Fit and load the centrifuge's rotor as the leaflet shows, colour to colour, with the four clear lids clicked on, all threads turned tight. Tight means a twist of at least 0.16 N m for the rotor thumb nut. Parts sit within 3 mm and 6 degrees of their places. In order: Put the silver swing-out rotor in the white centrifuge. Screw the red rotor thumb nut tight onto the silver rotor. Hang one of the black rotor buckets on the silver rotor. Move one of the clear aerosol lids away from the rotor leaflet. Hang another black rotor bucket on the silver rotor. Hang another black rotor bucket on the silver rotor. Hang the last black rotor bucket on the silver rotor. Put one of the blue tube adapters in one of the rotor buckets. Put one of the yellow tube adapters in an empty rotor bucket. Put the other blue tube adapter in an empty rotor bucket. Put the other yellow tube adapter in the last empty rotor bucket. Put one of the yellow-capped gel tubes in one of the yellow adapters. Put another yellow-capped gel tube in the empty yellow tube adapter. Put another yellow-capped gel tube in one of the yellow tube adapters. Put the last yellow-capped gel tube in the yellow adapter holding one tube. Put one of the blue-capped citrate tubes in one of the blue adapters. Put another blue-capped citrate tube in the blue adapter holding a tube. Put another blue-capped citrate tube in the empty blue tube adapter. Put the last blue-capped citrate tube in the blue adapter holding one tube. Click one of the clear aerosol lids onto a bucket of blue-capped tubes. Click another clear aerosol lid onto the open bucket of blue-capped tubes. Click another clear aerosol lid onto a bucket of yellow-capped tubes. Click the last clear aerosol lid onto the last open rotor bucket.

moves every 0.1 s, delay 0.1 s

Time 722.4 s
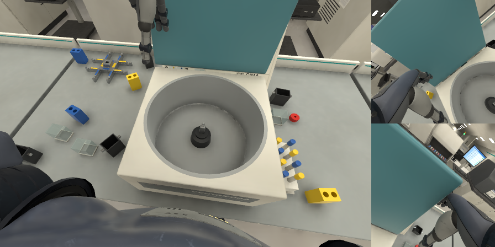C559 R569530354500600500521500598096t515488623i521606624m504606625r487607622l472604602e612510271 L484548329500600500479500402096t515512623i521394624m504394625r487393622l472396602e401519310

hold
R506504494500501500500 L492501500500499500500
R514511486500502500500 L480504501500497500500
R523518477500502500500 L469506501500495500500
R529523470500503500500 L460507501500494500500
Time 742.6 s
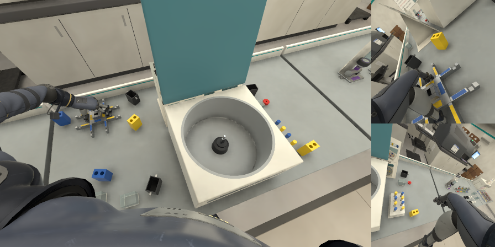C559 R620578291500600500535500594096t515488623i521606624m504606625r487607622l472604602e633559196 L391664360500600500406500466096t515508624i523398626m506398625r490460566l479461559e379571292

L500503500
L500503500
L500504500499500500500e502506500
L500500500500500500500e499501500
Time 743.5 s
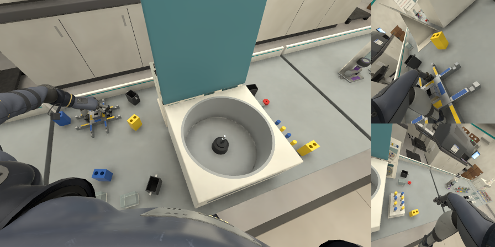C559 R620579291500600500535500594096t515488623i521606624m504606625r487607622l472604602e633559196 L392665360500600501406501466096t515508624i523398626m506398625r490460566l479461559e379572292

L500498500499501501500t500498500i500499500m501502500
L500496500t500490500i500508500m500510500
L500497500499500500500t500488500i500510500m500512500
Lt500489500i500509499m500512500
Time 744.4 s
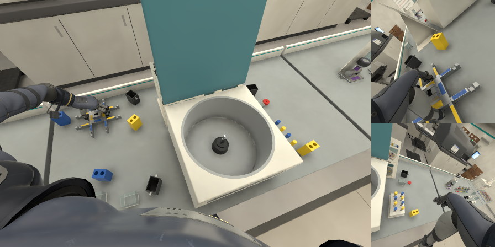C559 R620579291500600500535500594096t515488623i521606624m504606625r487607622l472604602e633559196 L391664360500600499406499466072t515496625i523410626m506410625r490460565l479461559e379571292

Lm499522496r500500497
L500498500t502456491i499521499m499523496r500500497l501499498
L500490500r500500497l501499498
L502480500r500500497l500500498
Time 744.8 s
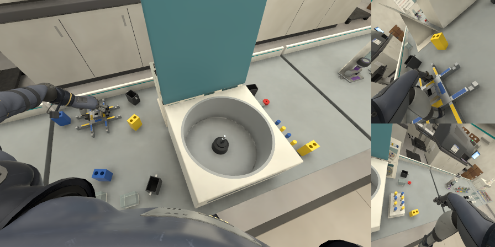C559 R620579291500600500535500594096t515488623i521606624m504606625r487607622l472604602e633559195 L392663360499600499406499466070t516495625i524410626m506410625r490460561l479460555e379571292

L510470497r500499497l500500498
L519462492
L529459488r500499498l500499498
L536461486
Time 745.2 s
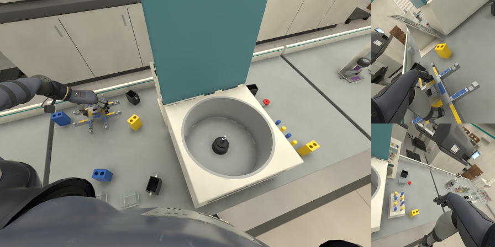C559 R620578291500600500535500594096t515488623i521606624m504606625r487607622l472604602e633559195 L399649357499600499406499466070t515495625i524410626m506410625r490459558l479460553e373561284

L539463485
L539463484r500499499l500499499
L539463481500501499500
L538464479500503499500
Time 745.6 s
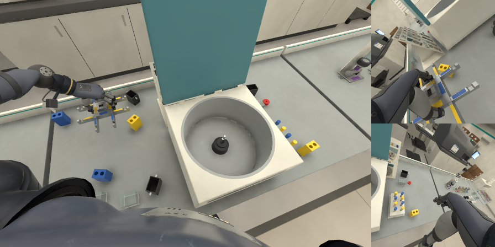C559 R620579291500600500535500594096t515488623i521606624m504606625r487607622l472604602e633559195 L414635351499600500406499466070t515495625i524410626m506410625r490459557l478459551e369556278

L537465475500506500500r499499499
L535465472500508500500
L532467469499510499500
L530467466500512499500
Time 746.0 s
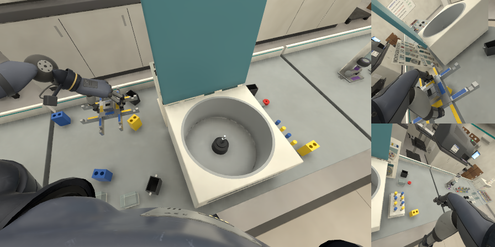C559 R620579291500600500535500594096t515488623i521606624m504606625r487607622l472604602e633559195 L429621340499600500403499476070t515495625i524410626m506410625r490458556l478458551e367552272

L528469463500515500500
L527470461499516500500
L530473463499515499500
L536476466500512499500
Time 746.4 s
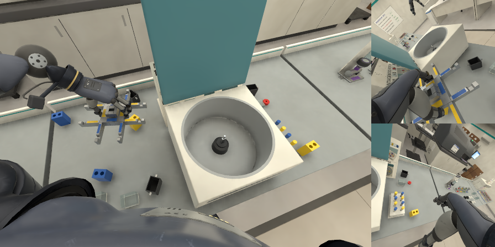C559 R620579291500600500535500594096t515488623i521606624m504606625r487607622l472604602e633559196 L441608324499600500400499497070t515495625i524410626m506410625r489458556l478458551e366550268

L542481472500509500500
L547485478499505500500
L551490484e514507541
L553493489500498499500e520505546
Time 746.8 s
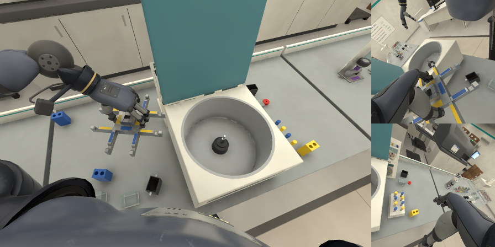C559 R620579291500600500535500594096t515488623i521606624m504606625r487607622l472604602e633559196 L460601312499600500400499509070t515494625i524410626m506410625r489458556l478458551e368552276

L554496494500495499500
L555499497499493499500
L555502501500491499500
L554503503500490500500
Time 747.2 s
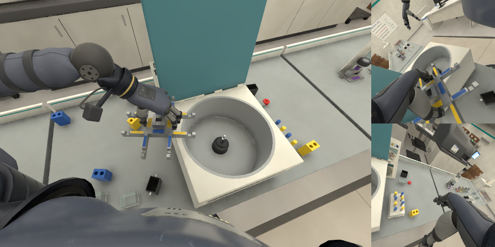C559 R620578291500600500535500594096t515488623i521606624m504606625r487607622l472604602e633559196 L484600310499600500400499501070t515494625i524410626m506410625r489458556l478458551e380554297

L554504505500490500500
L554505505500489499500
L554506506500489499500
L554507506500489499500e557509528
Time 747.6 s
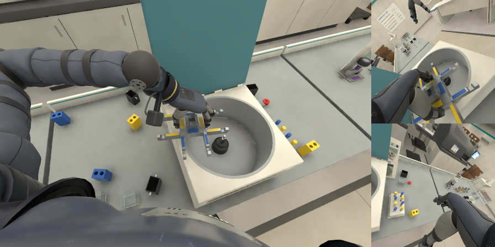C559 R620578291500600500535500594096t515488623i521606624m504606625r487607622l472604602e633559196 L508603312499600499401499486070t515494625i524410626m506410625r489458556l478458551e401558317

L553509506501489499500e558509522
L551512505501489500500e555511517
L541519504500491500500e545516509
L529525504500494500500e531517503
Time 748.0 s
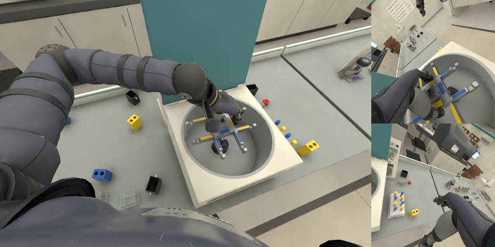C559 R620579291500600500535500594096t515488623i521606624m504606625r487607622l472604602e633559195 L530609314499600499404499471070t515494625i524410626m506410625r489458556l478458551e426563328

L514526503e515517499
L503522502e504515497
L498512501500499499500e498507498
L498504500
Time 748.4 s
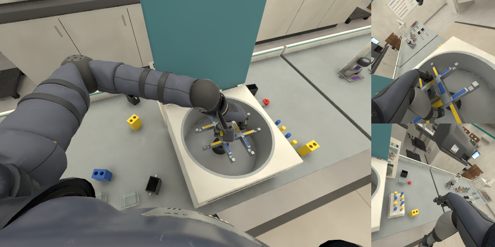C559 R620579291500600500535500594096t515488623i521606624m504606625r487607622l472604602e633559195 L536619315499600499406499467070t515494625i524410626m506410625r489458556l478458551e435570328

hold
hold
L500498500
hold
hold
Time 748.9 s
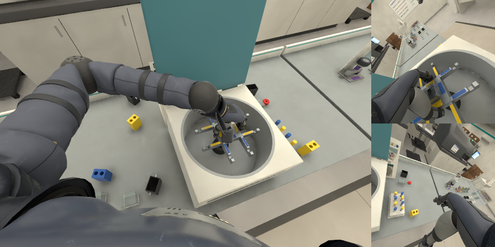C559 R620578291500600500535500594096t515488623i521606624m504606625r487607622l472604602e633559196 L536620315500600499406499466070t515494625i524410626m506410625r489458556l478458551e435571328

L499499499
L498501498
L498502498
L498503498
L499503498
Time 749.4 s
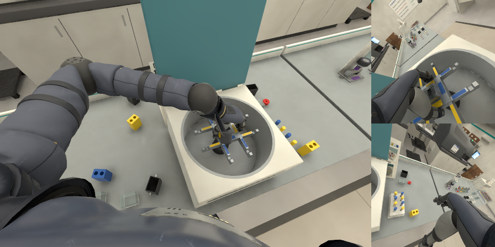C559 R620578291500600500535500594096t515488623i521606624m504606625r487607622l472604602e633559196 L535621315499600499406499467070t515494625i524410626m506410625r489458556l478458551e434571327

L500503499
L500503500
L500503500
L499503499
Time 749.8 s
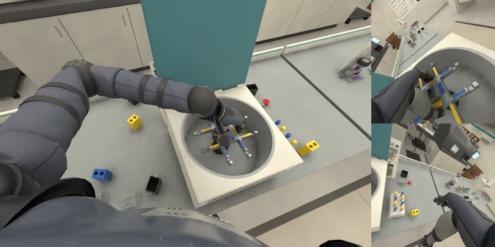C559 R620578291500600500535500594096t515488623i521606624m504606625r487607622l472604602e633559196 L535624314500600499406499467070t515494625i524410626m506410625r489458556l478458551e434573327

L499503499
L499503499
L500503500501500500500
L500503500
